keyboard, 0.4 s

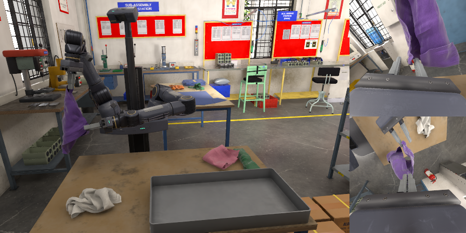R -500 194 1067, -16 98 -15, -16 -18 -97, 2. L -436 391 1024, -94 9 -33, -25 47 85, 36. Base. Camera 665, -1 32 95, 100 3 0

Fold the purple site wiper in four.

R> x2
